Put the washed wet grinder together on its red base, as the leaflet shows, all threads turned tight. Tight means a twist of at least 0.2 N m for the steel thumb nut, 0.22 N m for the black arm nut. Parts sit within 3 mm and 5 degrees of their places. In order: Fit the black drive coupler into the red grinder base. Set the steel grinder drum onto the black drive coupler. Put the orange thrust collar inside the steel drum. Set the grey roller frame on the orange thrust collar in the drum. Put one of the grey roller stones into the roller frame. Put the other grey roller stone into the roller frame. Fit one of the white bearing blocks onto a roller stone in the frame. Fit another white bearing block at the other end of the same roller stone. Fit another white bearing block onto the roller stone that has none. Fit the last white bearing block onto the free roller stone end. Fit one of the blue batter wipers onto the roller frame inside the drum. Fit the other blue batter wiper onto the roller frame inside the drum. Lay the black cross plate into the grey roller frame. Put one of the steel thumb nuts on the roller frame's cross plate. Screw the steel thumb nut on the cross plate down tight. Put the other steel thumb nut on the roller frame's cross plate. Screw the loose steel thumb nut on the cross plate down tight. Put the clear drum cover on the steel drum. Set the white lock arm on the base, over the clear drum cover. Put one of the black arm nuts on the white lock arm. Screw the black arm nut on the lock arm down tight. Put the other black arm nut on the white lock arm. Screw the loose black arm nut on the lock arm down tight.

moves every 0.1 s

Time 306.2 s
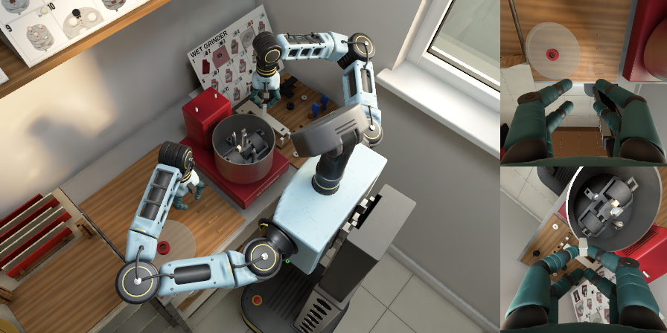C558 R506743461501600501400501508008t519488631i519512631m481508629r481493629e578711484 L451758383500600500569500572031t519524631i519477631m481477631r481523631e438716309

R445501443500544502500i500495498e436479487
R448510445500542502500i500494498m500499500r500501500e439483483
R452526449500539502500t500504498i500493497m500498499r500502499e445491482
R460543458499532502500t500505498i500492497
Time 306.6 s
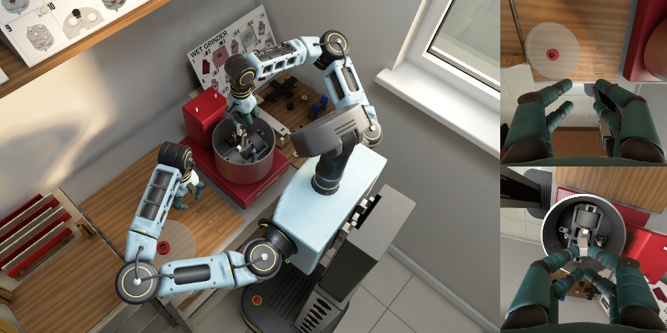C558 R489748443501600502415500553008t519488631i519512631m481507629r481493629e557704479 L451758383500600500569500572031t519524631i519477631m481477631r481523631e438716309

R470556469499524502500m500498499
R481557479499516502500i500491497m500496499r500503499
R490550488500510502500t500506498i500490496r500504498
R496535493
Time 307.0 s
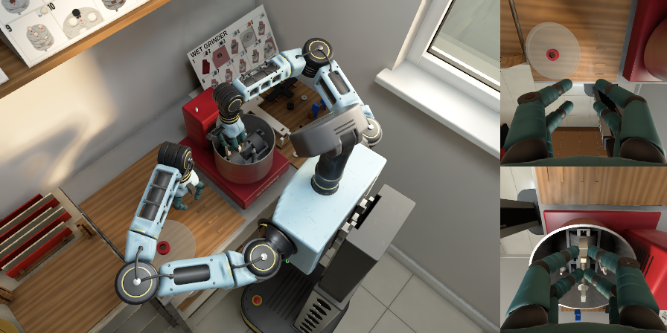C558 R482766437501600502427500568007t519488631i519512631m481506629r481493629e546709477 L451758383500600500569500572031t519524631i519477631m481477631r481523631e438716309

R500519497
R501507498i500491497r500503499
Rt500505499m500498499
Ri500492497r500502500
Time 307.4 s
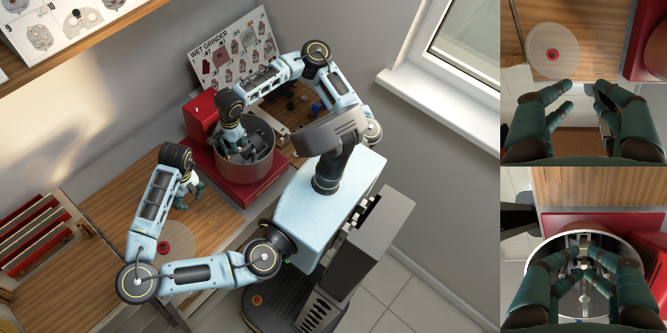C558 R482769436500600502427499569008t519488631i519512631m481507629r481493629e546712477 L451758383500600500569500572031t519524631i519477631m481477631r481523631e438716309

R501500500
Rt500504499i500494498m500500499r500501500
Rt500503499i500495498m500501500r500499500
R502500500t500502499i500497499m500502501r500498501
R502500501m500502501r500497501
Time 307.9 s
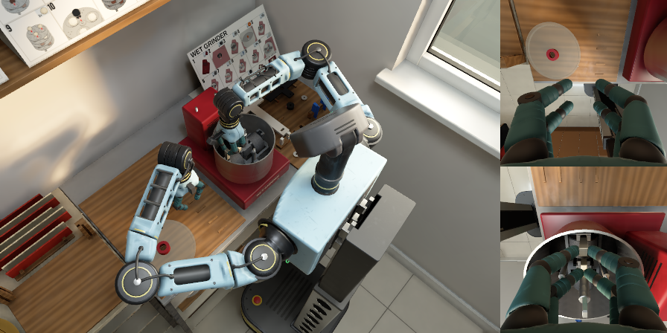C558 R482769436500600502427499569008t519488631i519512631m481508629r481492630e546712477 L451758383500600500569500572031t519524631i519477631m481477631r481523631e438716309

Rt500501499i500498499m500503501
Rr500498500
Rt500502499i500497499m500501500
Rt500504499i500493498m500497499r500503499
